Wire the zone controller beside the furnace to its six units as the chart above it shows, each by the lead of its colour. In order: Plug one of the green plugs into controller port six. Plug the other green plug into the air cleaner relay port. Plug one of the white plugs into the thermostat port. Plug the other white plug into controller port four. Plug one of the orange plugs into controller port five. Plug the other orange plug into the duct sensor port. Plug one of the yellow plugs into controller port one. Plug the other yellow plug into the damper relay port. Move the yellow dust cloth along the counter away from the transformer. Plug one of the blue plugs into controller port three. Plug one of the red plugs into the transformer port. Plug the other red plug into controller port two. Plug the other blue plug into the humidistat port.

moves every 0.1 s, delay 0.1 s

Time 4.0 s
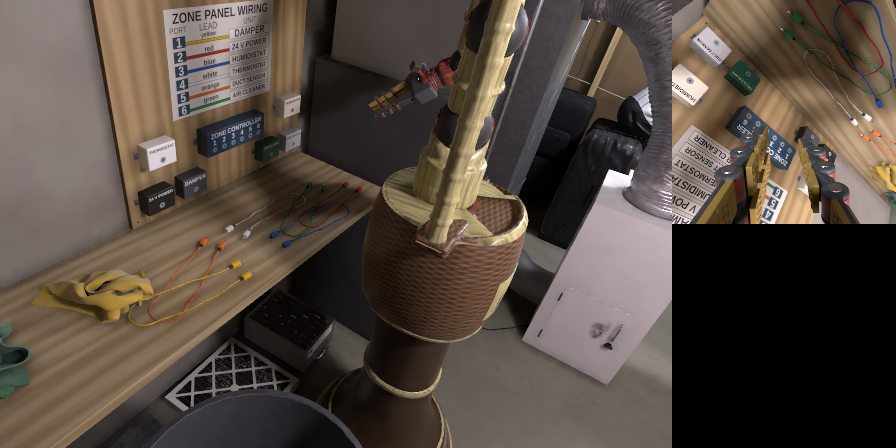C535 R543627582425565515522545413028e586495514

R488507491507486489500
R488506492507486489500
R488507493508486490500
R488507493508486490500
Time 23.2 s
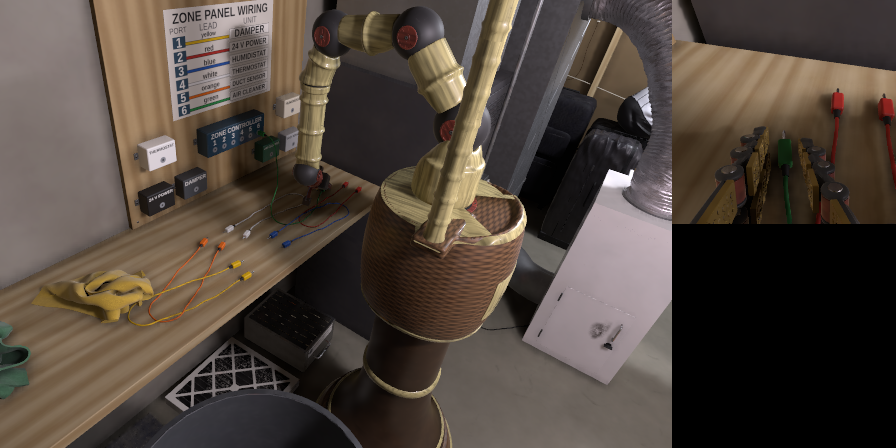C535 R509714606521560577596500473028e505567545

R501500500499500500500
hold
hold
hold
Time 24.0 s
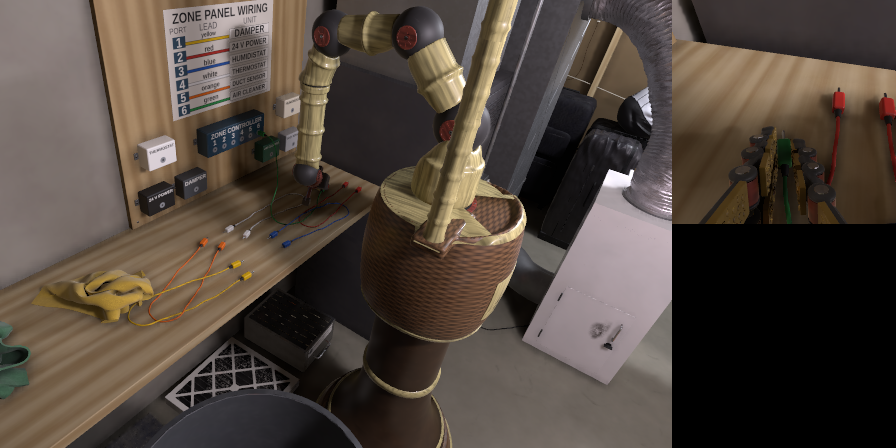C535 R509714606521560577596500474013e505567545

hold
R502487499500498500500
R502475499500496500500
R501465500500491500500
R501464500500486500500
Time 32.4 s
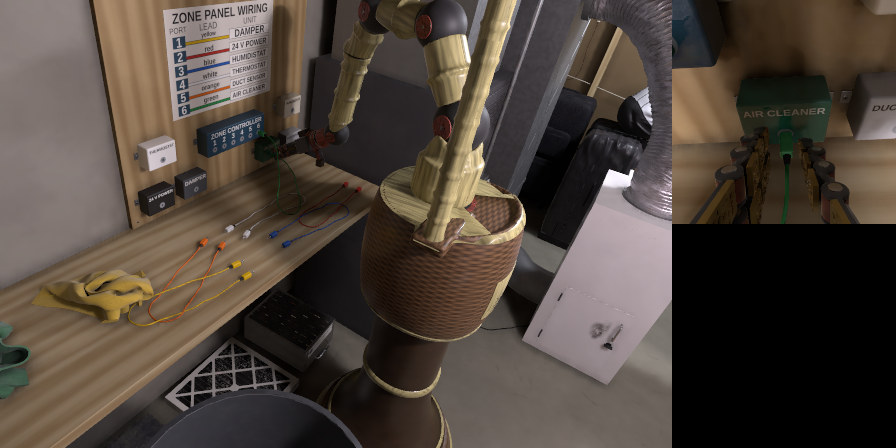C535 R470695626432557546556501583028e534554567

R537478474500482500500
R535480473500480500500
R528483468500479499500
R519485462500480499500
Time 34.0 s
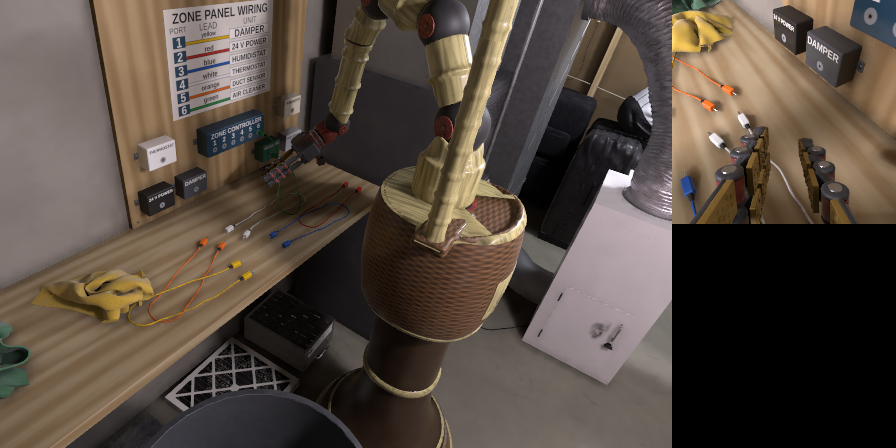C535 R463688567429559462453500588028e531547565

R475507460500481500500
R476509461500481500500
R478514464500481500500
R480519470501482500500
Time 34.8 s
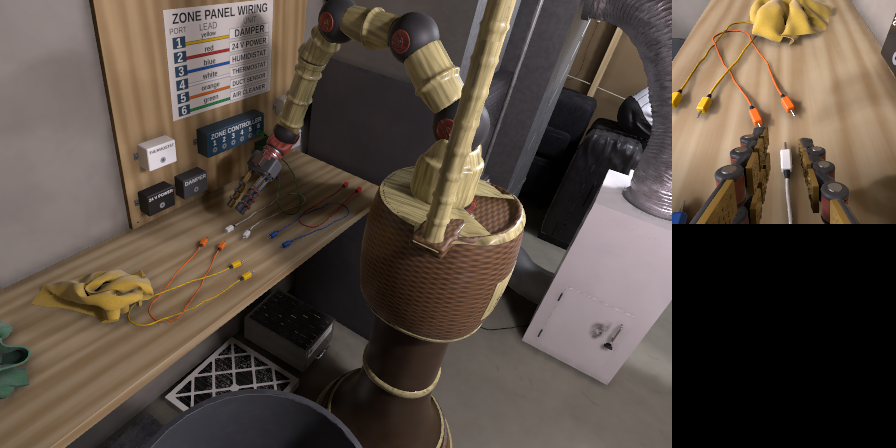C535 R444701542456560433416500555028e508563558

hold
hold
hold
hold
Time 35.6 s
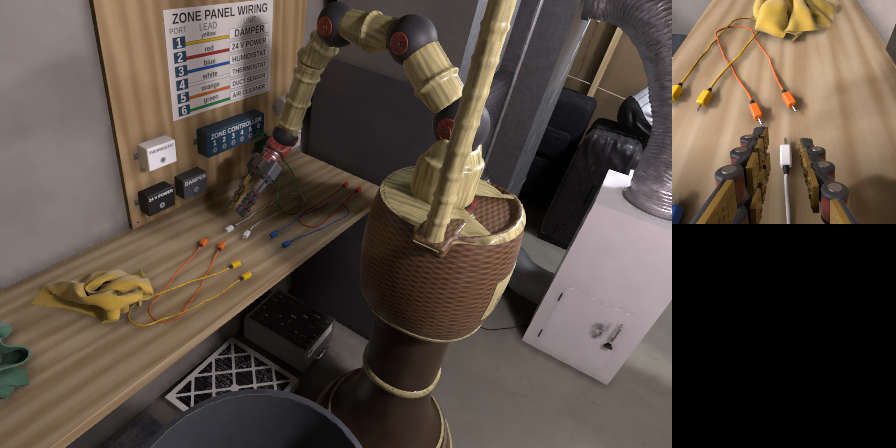C535 R444703543457560433416500554028e508565559

hold
R499504496
R496509492
R495514490
R495516491
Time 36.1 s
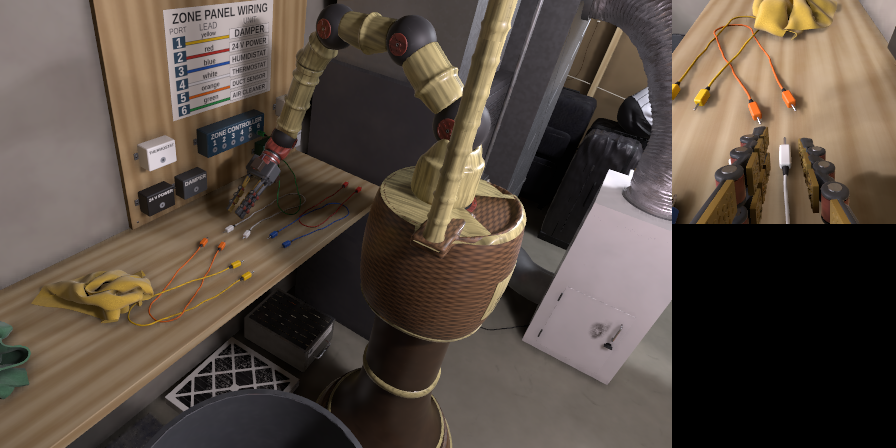C535 R443705541457560433416500554028e506567558

R497516494
R500514497500501500500
R501509500
R502506500
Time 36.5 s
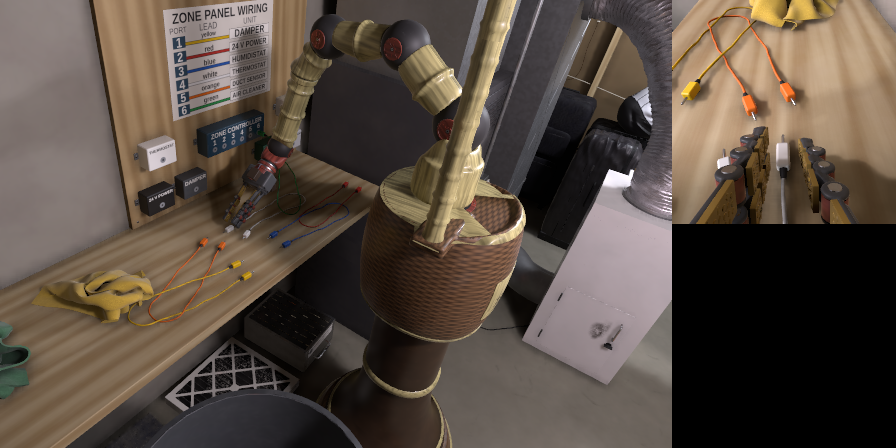C535 R441711539457560433416500554028e504573558

R501502500
hold
R501499500500500500472
hold
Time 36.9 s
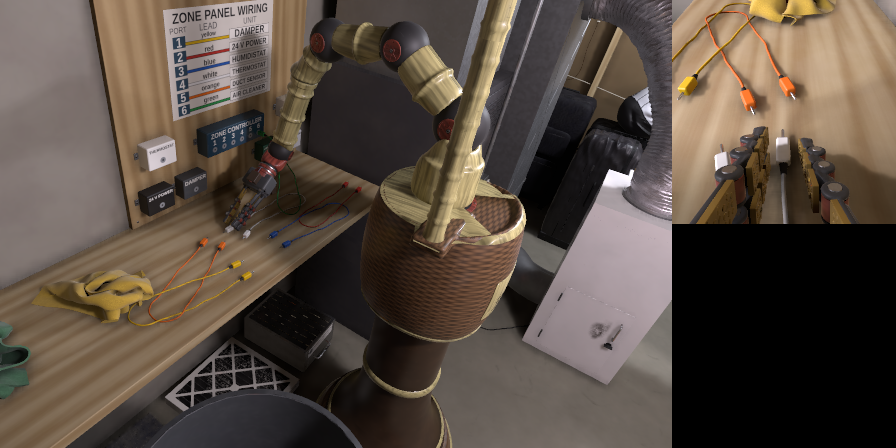C535 R442714539457560433416500554028e503575558

hold
hold
hold
hold
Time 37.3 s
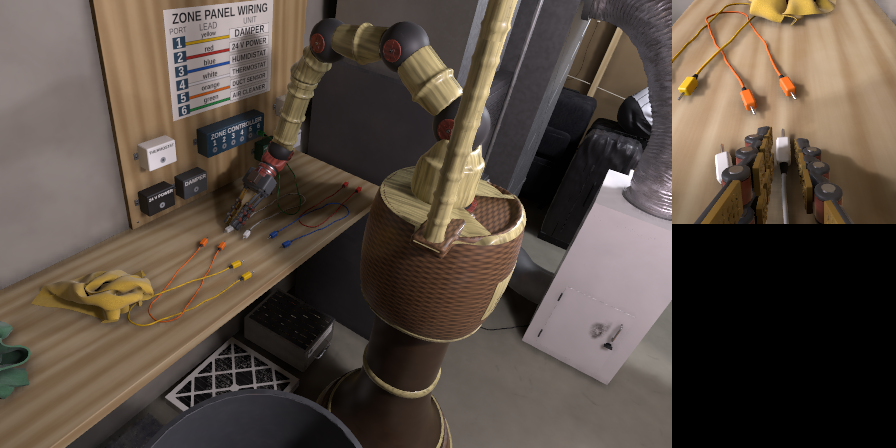C535 R442714539457560433416501554016e503575558

hold
hold
hold
hold
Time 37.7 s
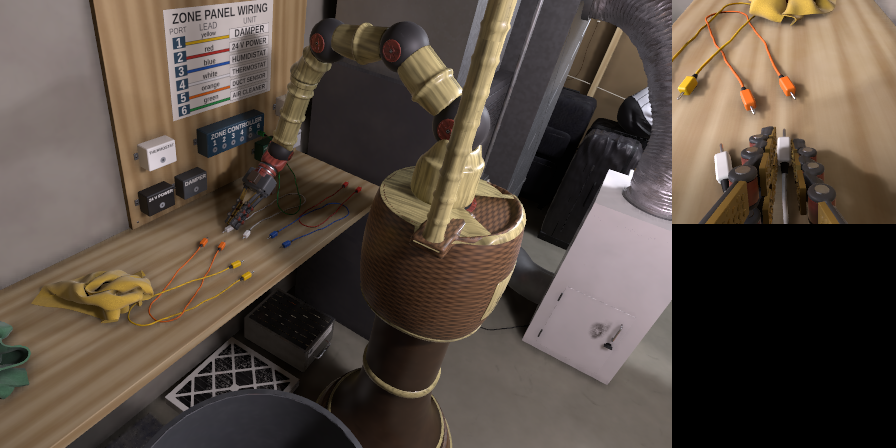C535 R442714539457560433416500554013e503575558

hold
hold
R502498499
hold
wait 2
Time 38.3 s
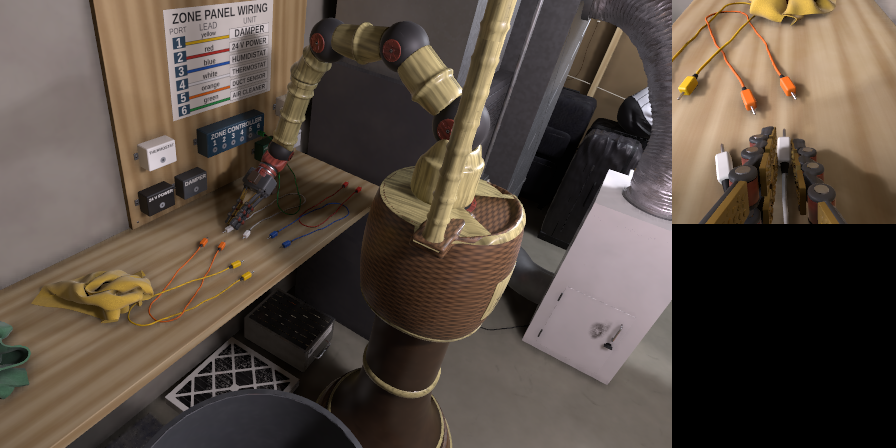C535 R442714539457560433416500554013e503575558

R501486500500502501500
R501473500500505501500
R501466500500511500500
R501468500500515500500
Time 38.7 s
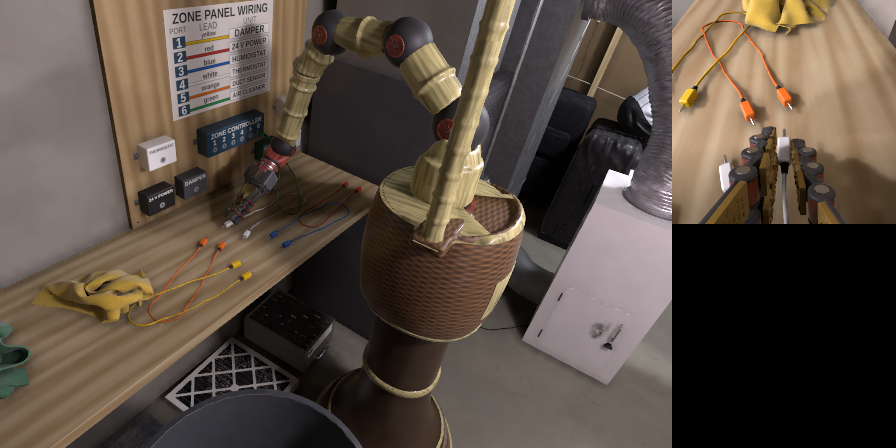C535 R442709539454560435418500557013e505569557

R500470500500517500500
R499470501499518500500
R499470500499518500500
R499471500500518500500
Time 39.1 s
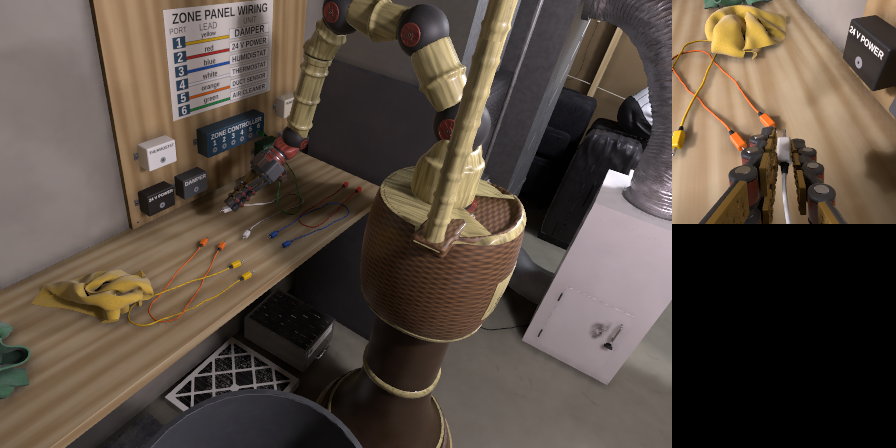C535 R441695539438560450437500578013e510555552

R498470498500519500500
R496471495500519500500
R494472493500518500500
R492473491500518500500
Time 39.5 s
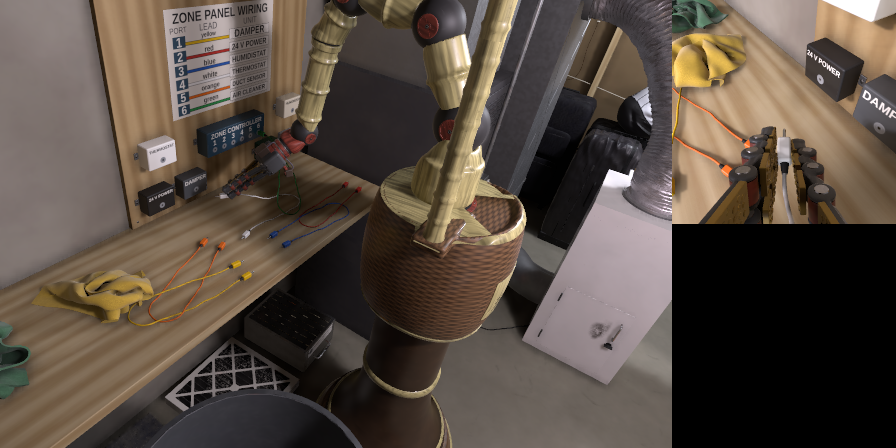C535 R439683538427560469461500592013e515542543

R490475489500519501500
R488478487500519501500
R487480486500519500500
R486481485500518500500
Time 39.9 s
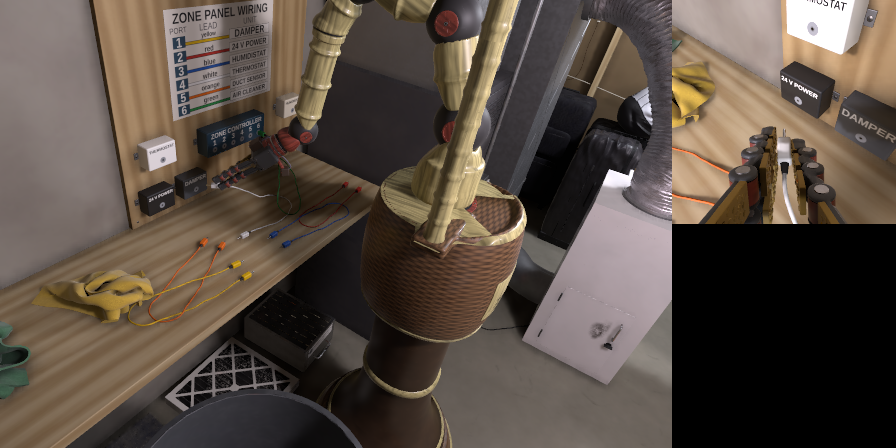C535 R434674533421560489487500599013e517532528

R485483484500518500500
R484485484500519500500
R483485485500519500500
R481485486500519500500
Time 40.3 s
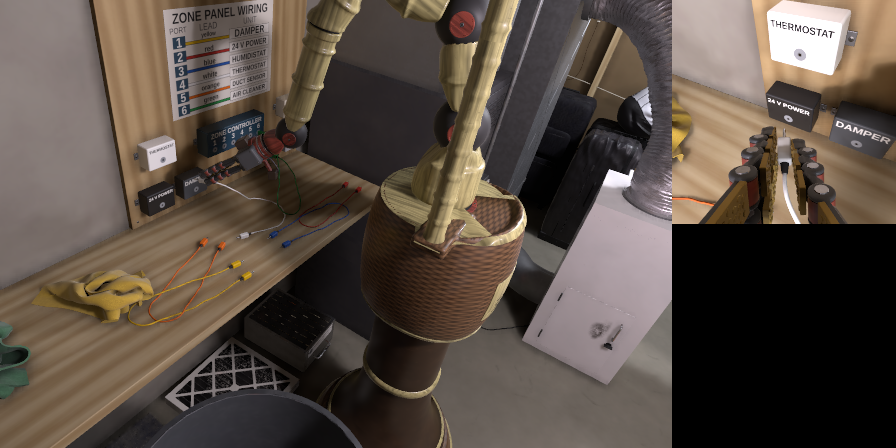C535 R428668527421560508510500599013e517527512

R479486489500519500500
R477488493500519500500
R477490499500519500500
R477492505501518500500
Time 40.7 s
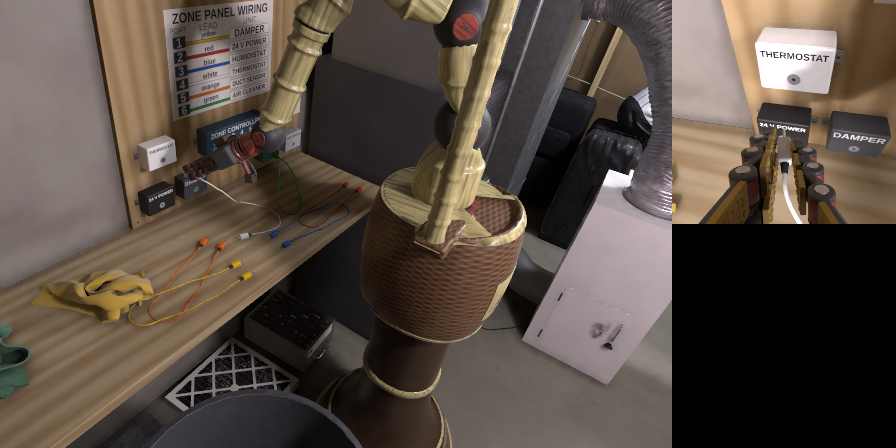C535 R417663523427561531540500592013e514525499

R478495509501514500500
R482497511500510500500
R490498508500505501500
R498497504
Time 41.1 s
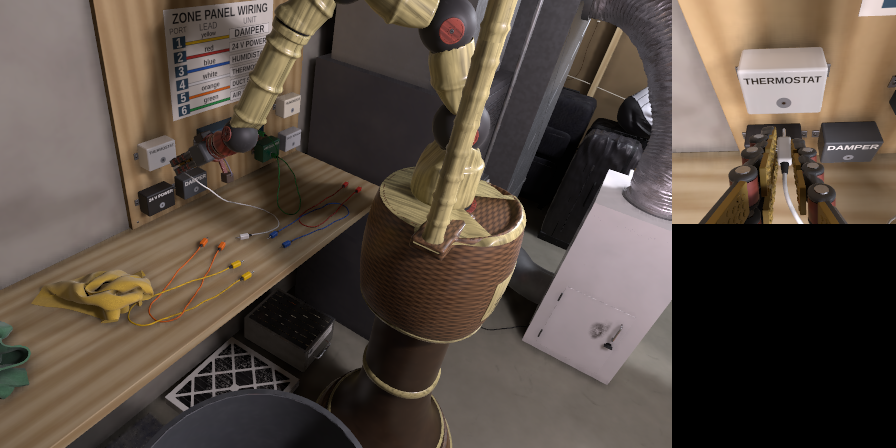C535 R408662526434561544556500583013e507527494

hold
hold
hold
hold
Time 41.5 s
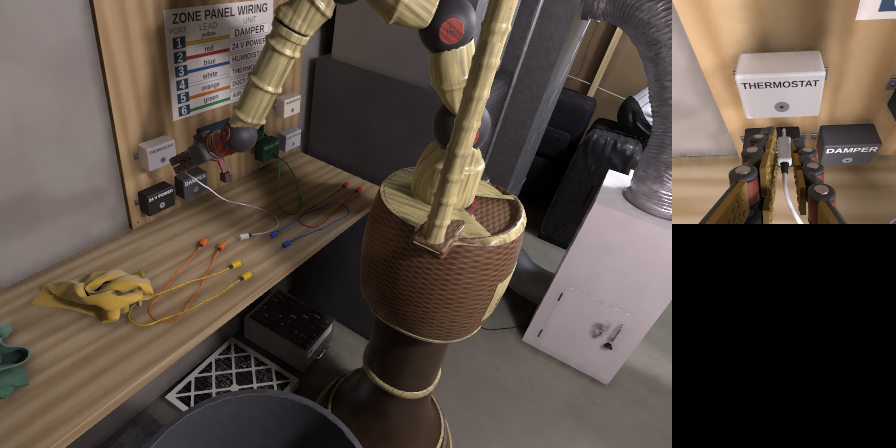C535 R408661527434560545556500583013e507528494

R500499501
hold
hold
hold
R499496502
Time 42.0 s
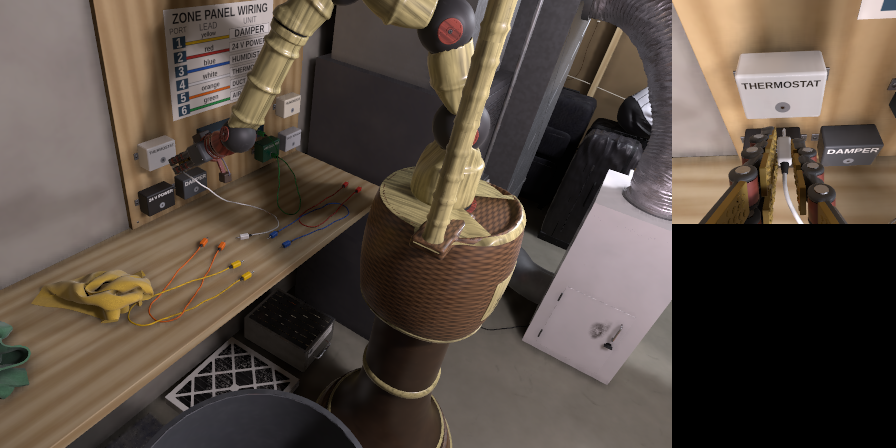C535 R408662527434560545556500583013e507528494

R495494503
R492494505
R492496505
R494498505
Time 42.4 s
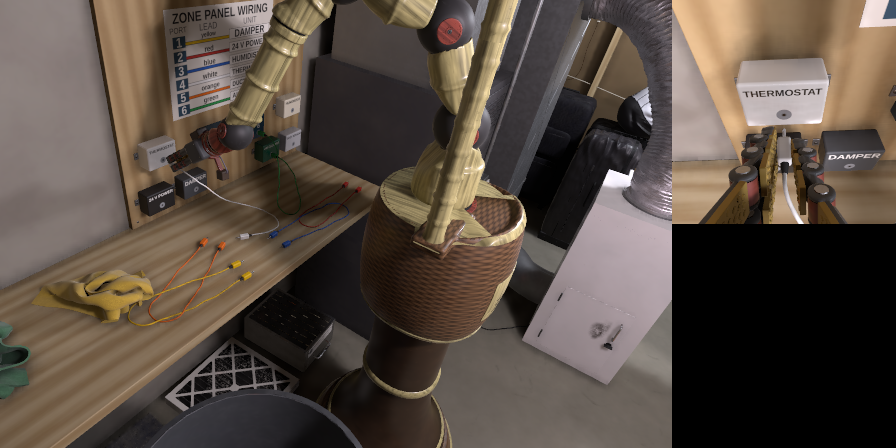C535 R405660528434560545556500583013e506528495

R495498505
R495498505
R496497504
R497497504
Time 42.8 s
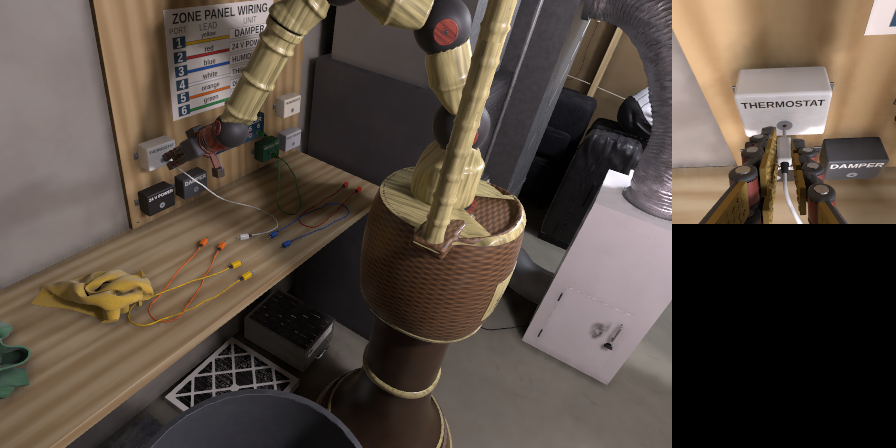C535 R402661530434560545556500583013e505529496

R498497503
R499498502
hold
hold
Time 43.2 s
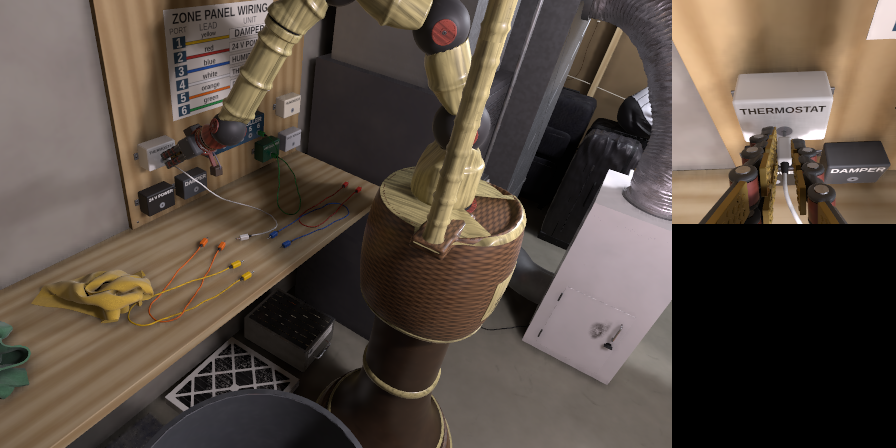C535 R401660531434561545556500583013e504529497

R497498503
R495498504501500502500
R493498505
R494498505502500503500
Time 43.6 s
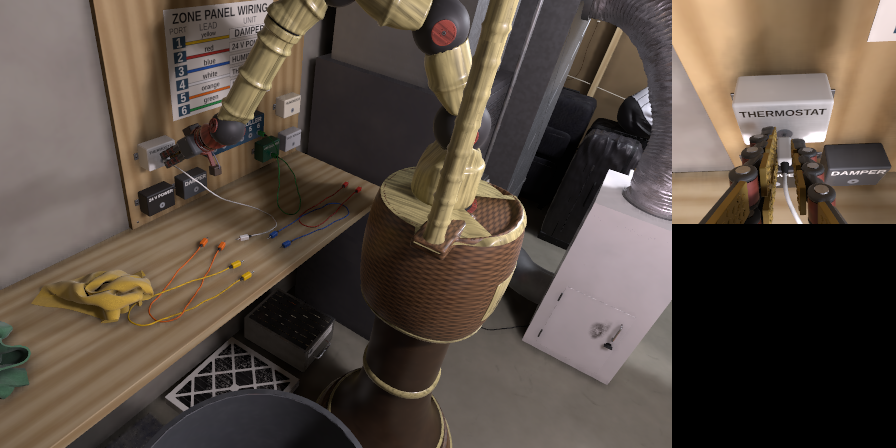C535 R400660531434560545556500583013e504530497

R493498505502500503500
R492498506
R492497505501500503500
hold
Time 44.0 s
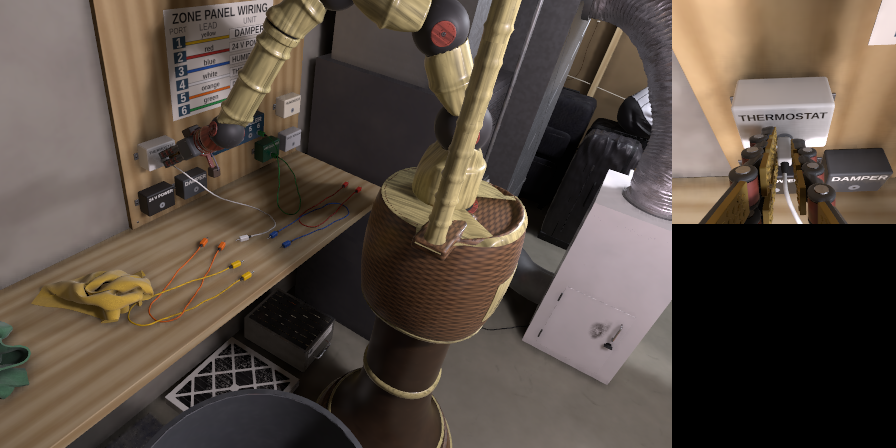C535 R399661532433558546556499583013e502532497

hold
hold
hold
hold
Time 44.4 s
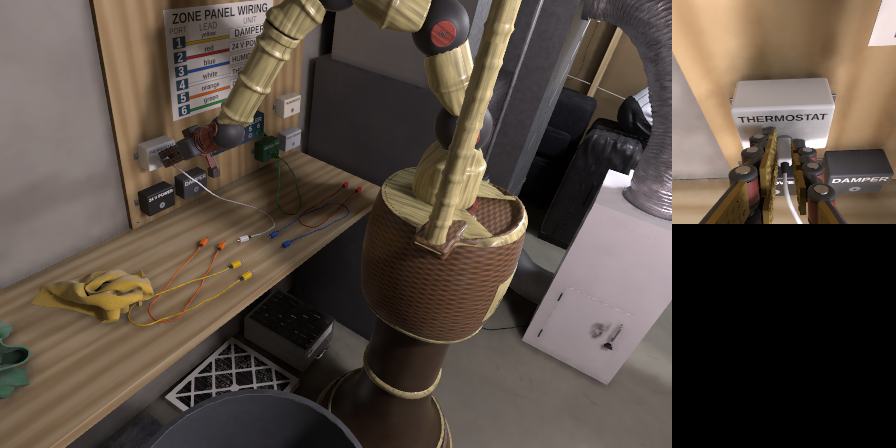C535 R399661532433558546556500583013e502532497

R498497502
R500497501
R502497500
R502497499500500501500
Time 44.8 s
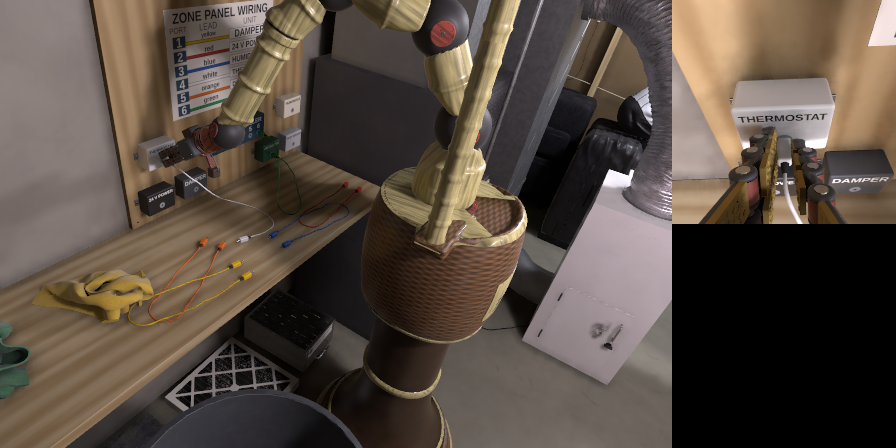C535 R399661532432557546556500583013e503532497

hold
hold
R502497500500500500515
hold
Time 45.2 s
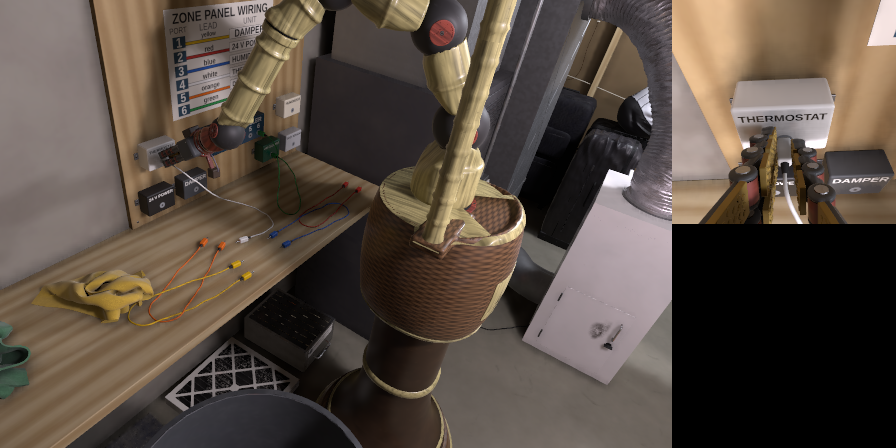C535 R399661532432557546556500583013e503531497

hold
hold
hold
hold
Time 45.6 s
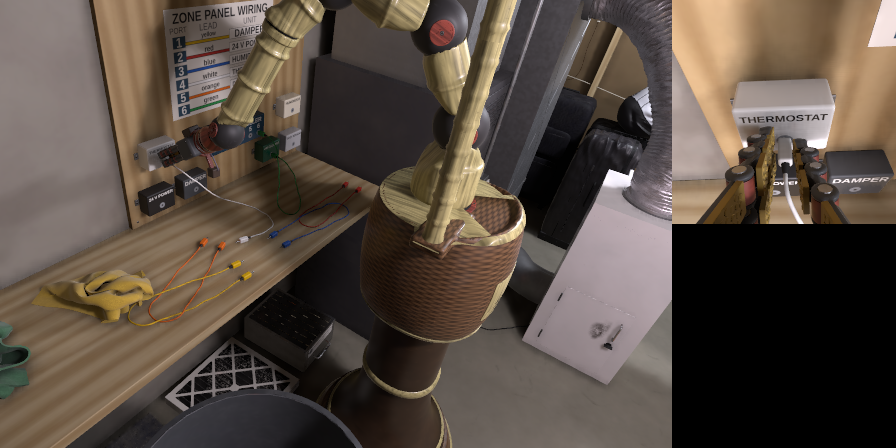C535 R399660532432557546556500583020e503531496

hold
hold
hold
R502498500
R503498500
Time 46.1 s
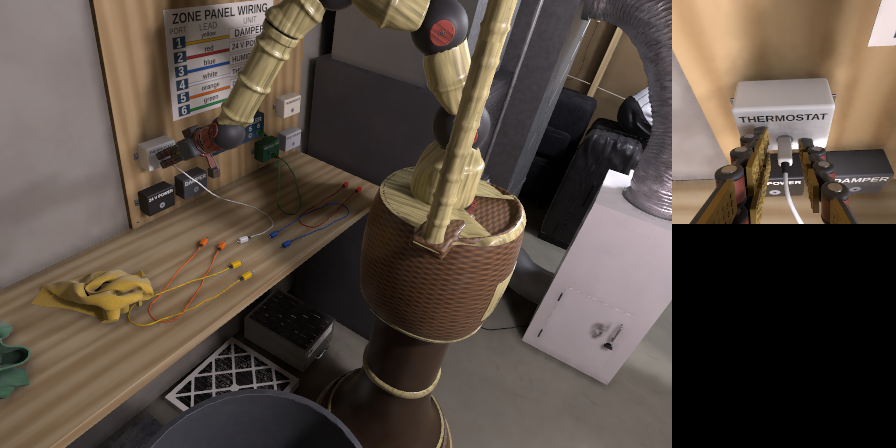C535 R399661532432557546556500583028e503531496

hold
R503498500
hold
hold
R512494494500499501500
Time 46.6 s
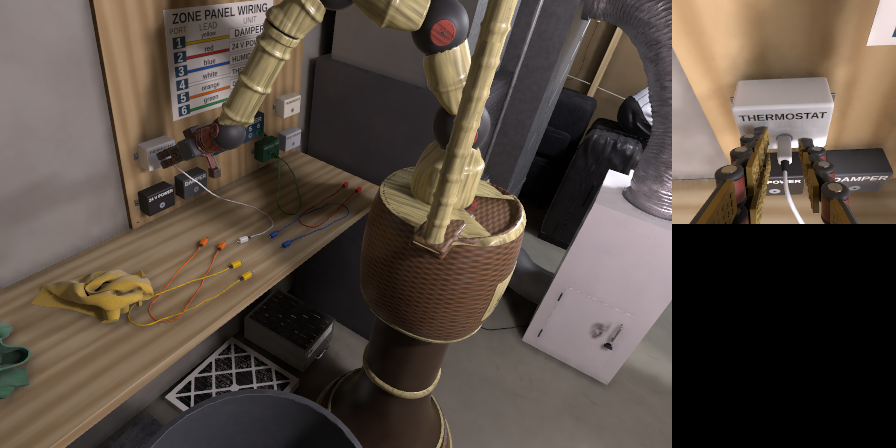C535 R400660532432557546556500583028e503531496

R524490487500498501500
R533486481500492500500
R536486480500486499500
R538491483500482499500
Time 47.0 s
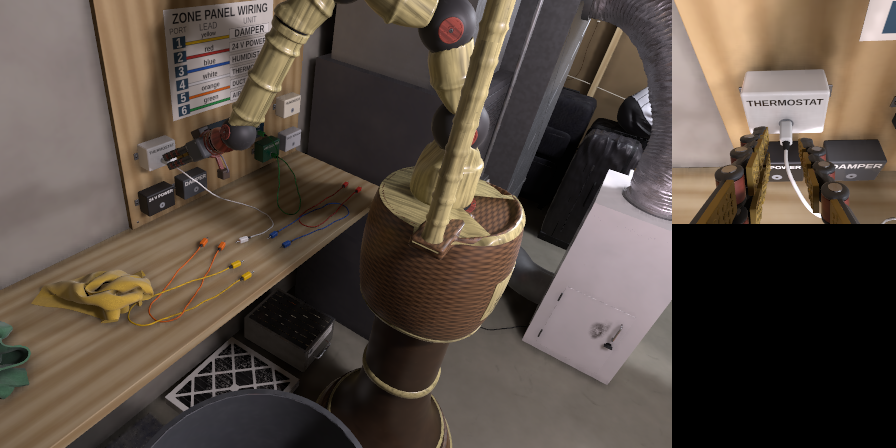C535 R407658526430557543552500585028e509526495

R539498487500481499500
R538507492499481499500
R536514497499481499500
R534521502499481499500
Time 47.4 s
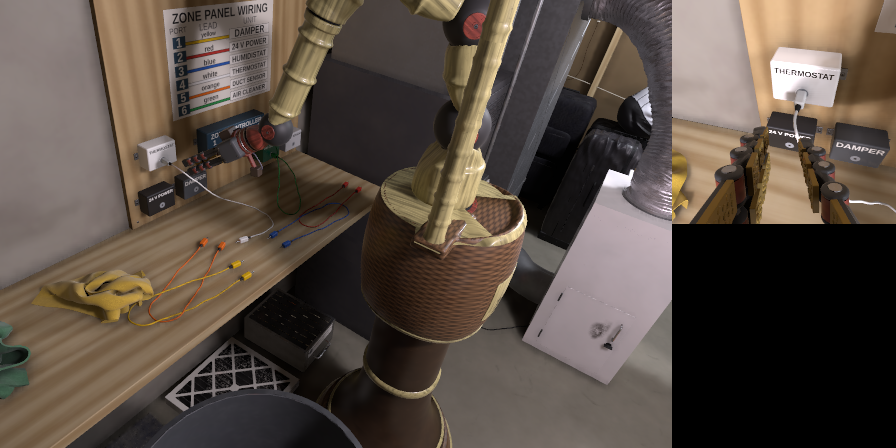C535 R423656520422557524528500596028e521521499

R531525507500480499500
R530528509500480499500
R529528511500481499500
R528527511499481499500
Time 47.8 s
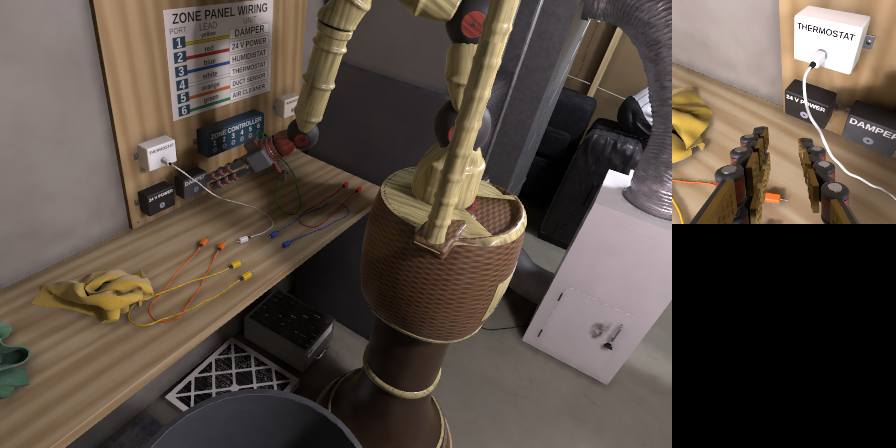C535 R435667521419559501501499600028e521525511

R528528511499481499500
R529528511500481500500
R529529511500481500500
R527529510500481499500
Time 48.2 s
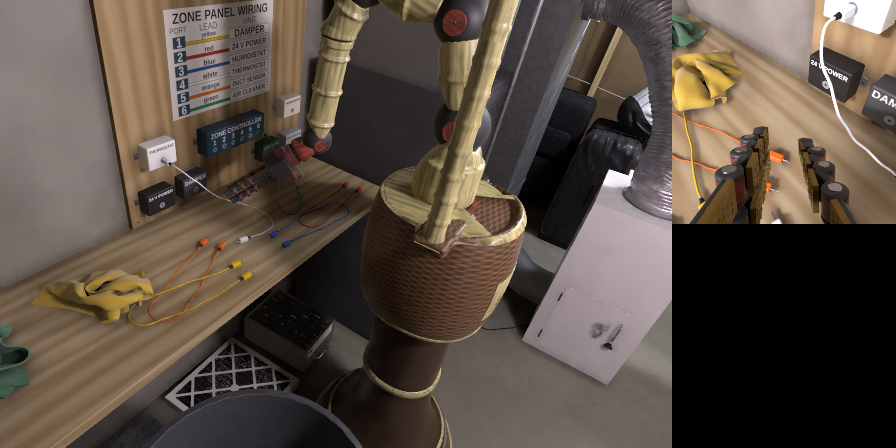C535 R446677525422560482477500597028e520535529

R525530510500481499500
R522531508501481499500
R518532506501482499500
R511529504500486499500
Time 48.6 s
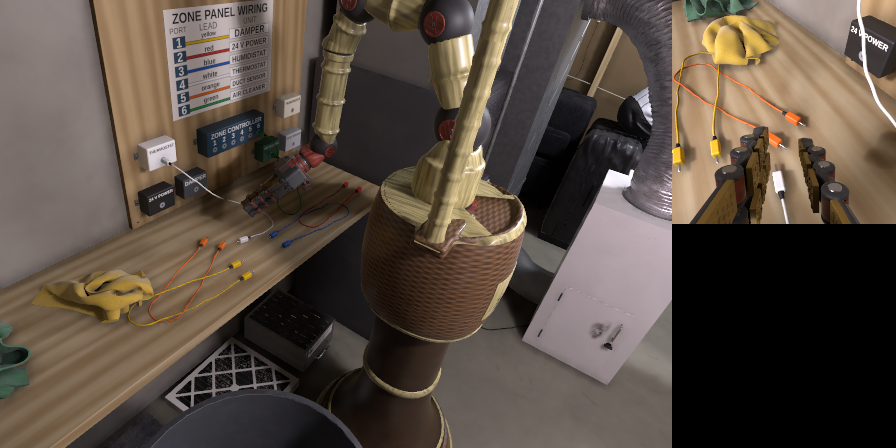C535 R456690528430560461451500587028e519547545

R505523502500490500500
R503512500501495500500
hold
hold
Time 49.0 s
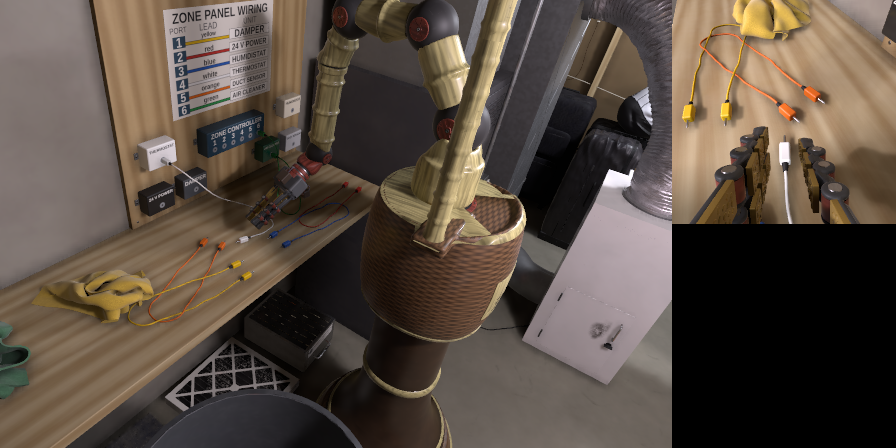C535 R460703530439560449435500576028e516557552

R501498499
hold
hold
R499499500
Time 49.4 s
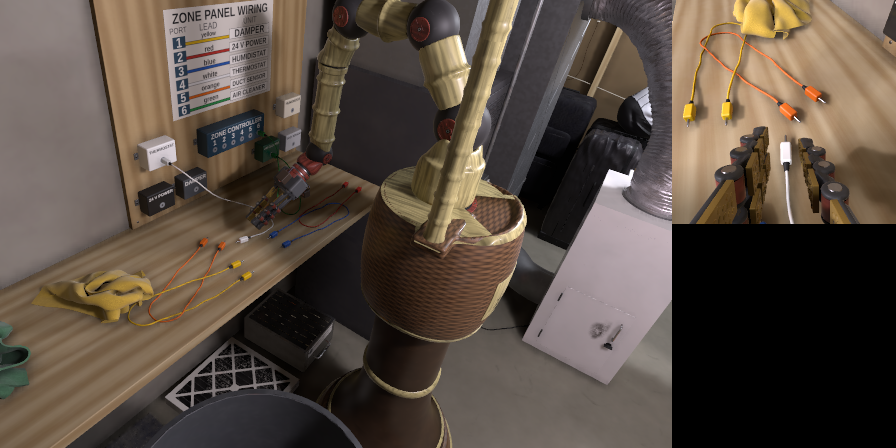C535 R460702529439561449436500577028e516556552

R499499500
hold
hold
R498503496
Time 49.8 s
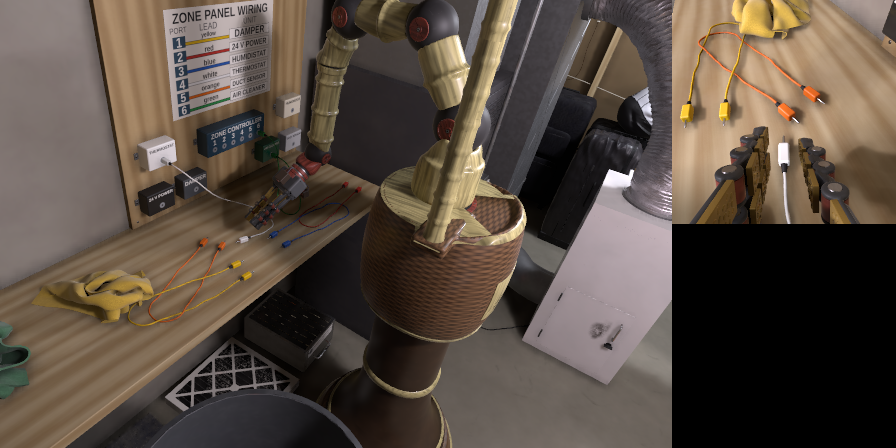C535 R460703530439561449436500577028e516557552

R494509493
R492515492
R492516493
R496516494
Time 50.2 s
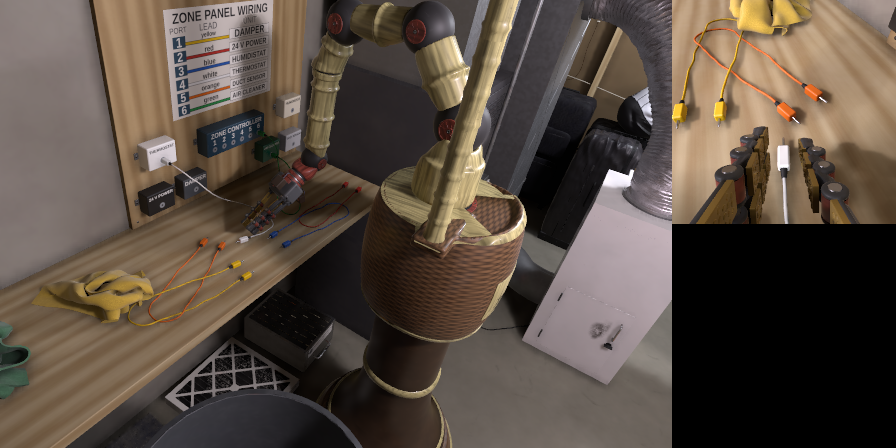C535 R457708527439561449436500576028e513561551

R499513497
R501510500
R502506501
R502502500
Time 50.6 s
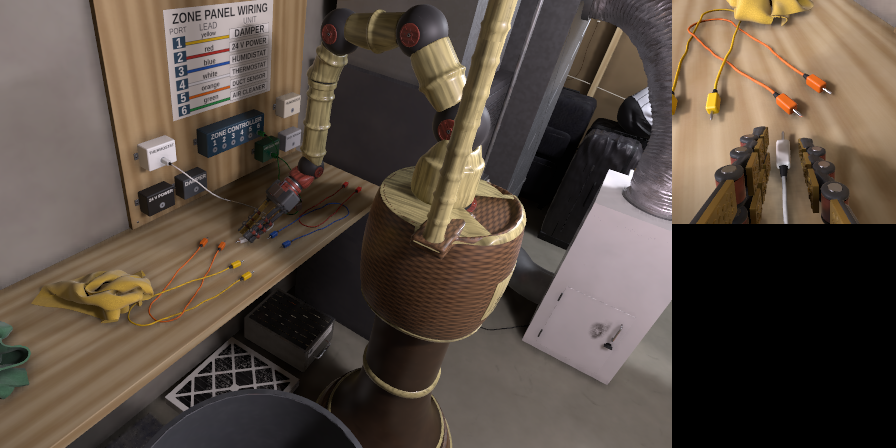C535 R456714526439561449436500576028e510567551

hold
hold
R502500500500500500472
hold
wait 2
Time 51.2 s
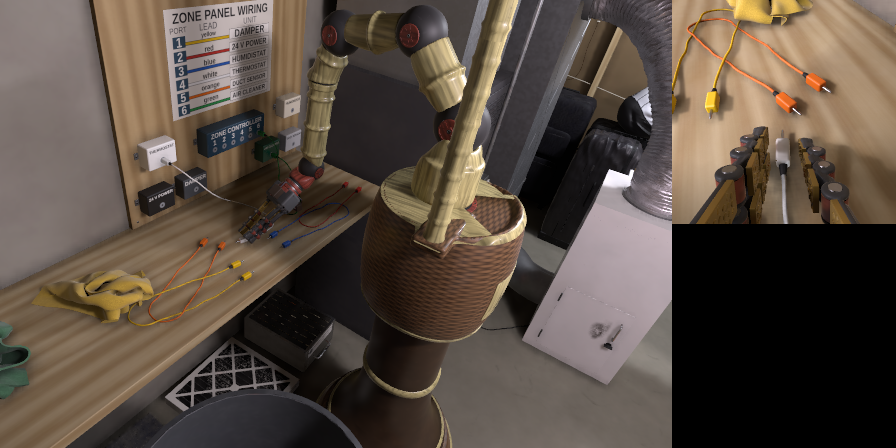C535 R456714526439560449436500577028e510568551

hold
hold
hold
hold
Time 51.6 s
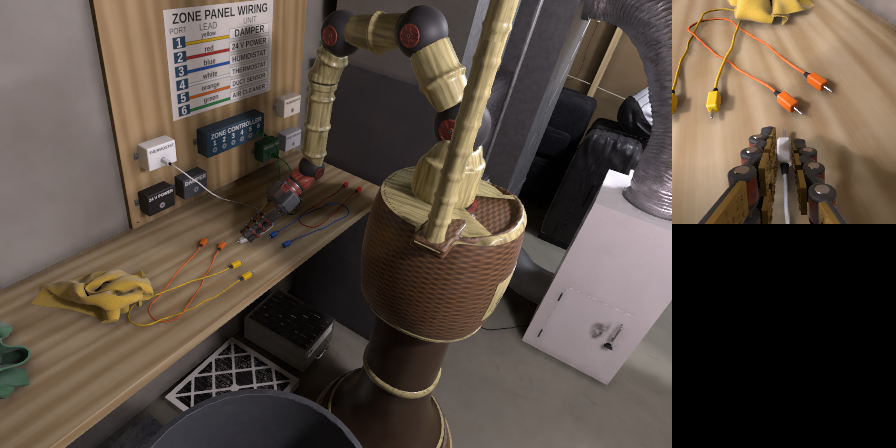C535 R456714526439560449436500577014e510568551

hold
hold
hold
hold
R501486500500502500500
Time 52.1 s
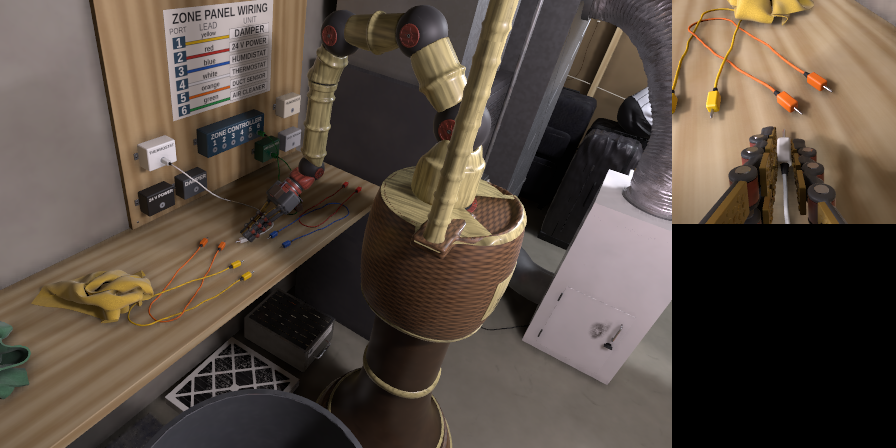C535 R456714526439560449436500576013e510568551

R500472500500504500500
R501460500501509500500
R502457501500515500500
R502456505500518500500
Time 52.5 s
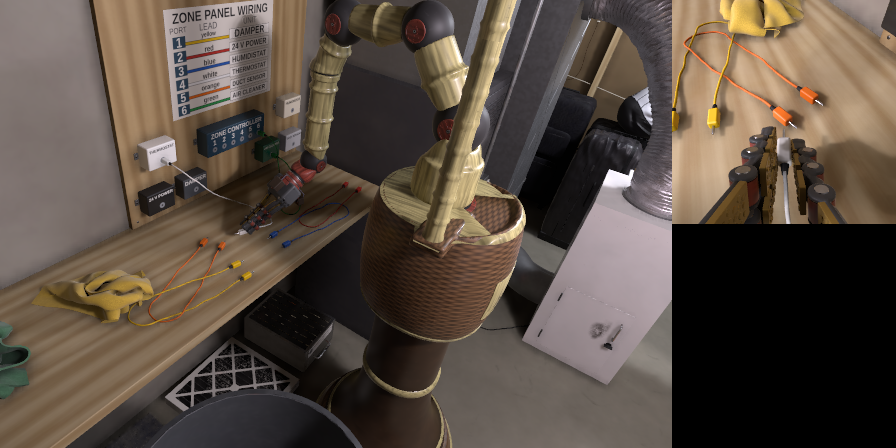C535 R455707526437561452439500579013e513558548

R502457510499518500500
R501460518499518500500
R502465526500518501500
R503473534500519501500
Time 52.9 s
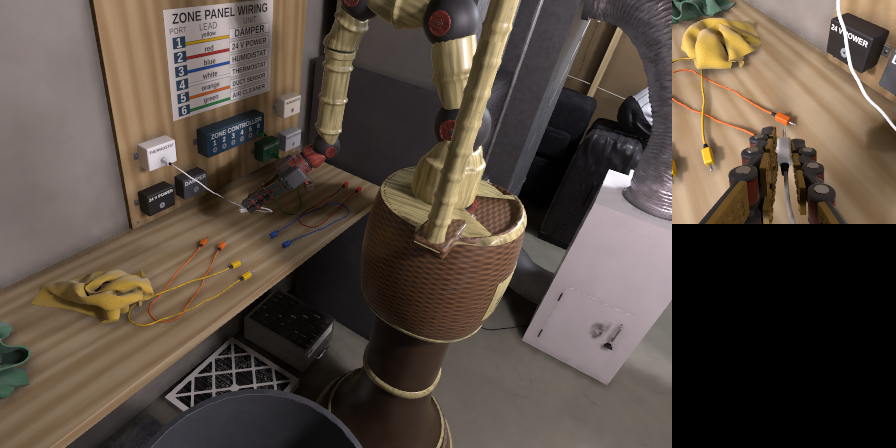C535 R456689529427561470462500592013e521541539

R504479539500519500500
R505484542500519500500
R505487543500519500500
R505489543500519500500
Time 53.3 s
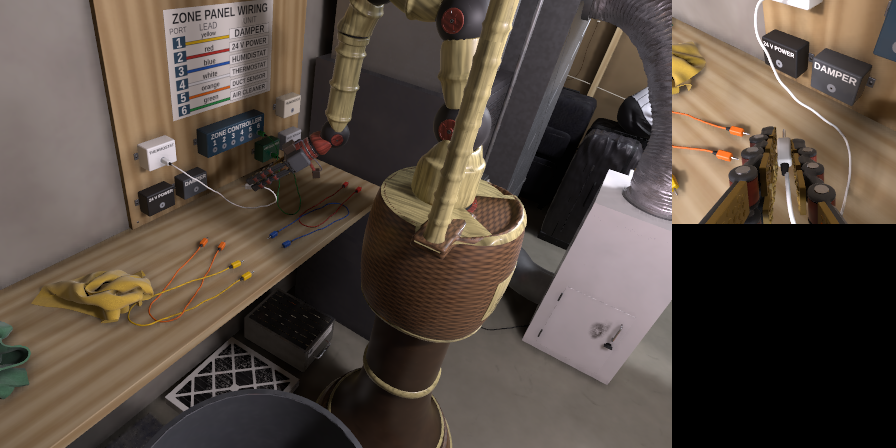C535 R458678546421561493491500600013e528532538

R505488543500519500500
R505489543501519500500
R504489544501519500500
R501489544501519500500
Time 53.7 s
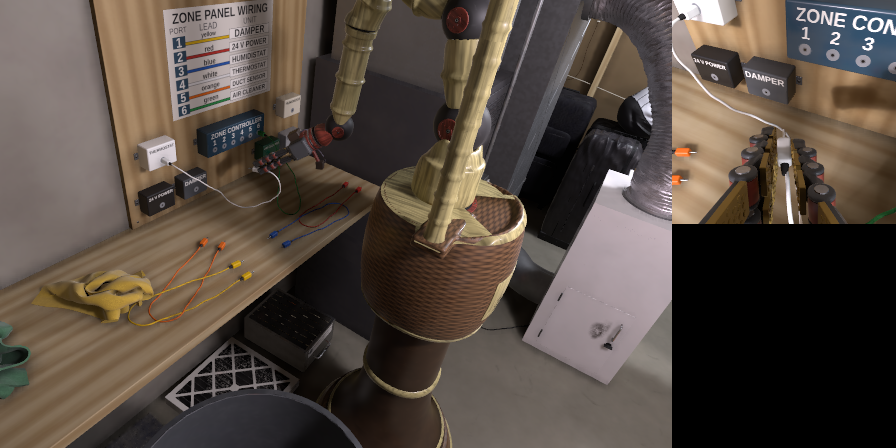C535 R460674561421561511515501599013e532529538

R497490543500519500500
R489491540500519500500
R482493536501518499500
R478496526501514499500
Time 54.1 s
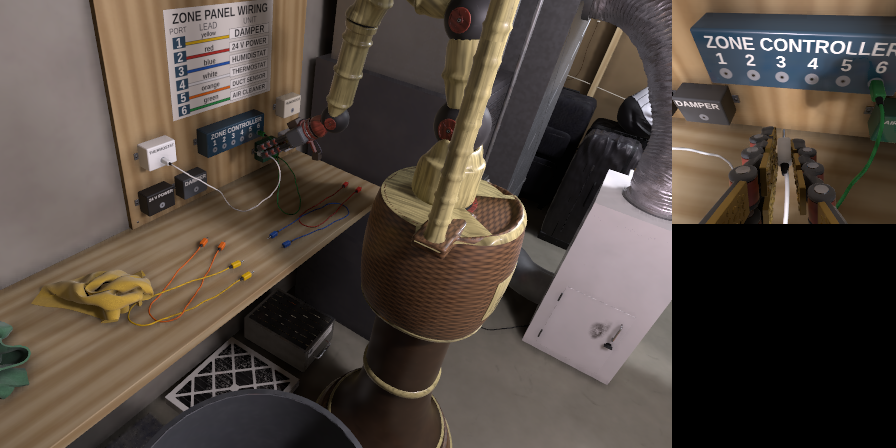C535 R460670582428560534543501590013e533527537

R480498516500509500500
R488498508500505500500
hold
hold
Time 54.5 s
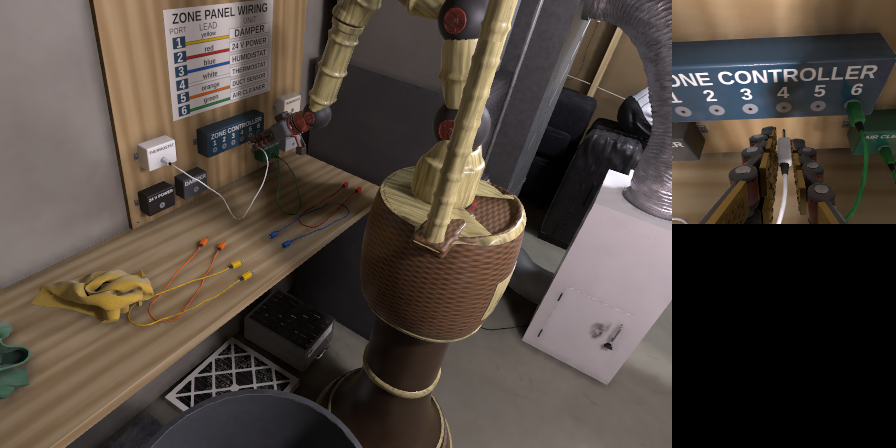C535 R452669590435561544556500583013e528529535

hold
hold
hold
hold
